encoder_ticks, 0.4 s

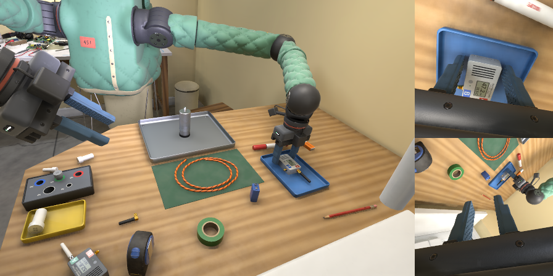R joints 107 4 -106 61 -23 67 143, 855 279 276, -33 64 -69, -90 1 44, 30. L joints -35 85 31 105 85 -88 35, 584 718 22, 0 0 -100, -39 92 0, 56. Torso joints 532. Camera 1177 433 486, -83 4 -56, 1 100 7
3269,2092,838,2742,1781,2816,3677,30,1654,3017,2406,3242,3014,1051,2448,56,532

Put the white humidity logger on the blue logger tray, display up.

3269,2093,838,2743,1781,2816,3677,30,1697,3012,2442,3248,3029,973,2449,56,532
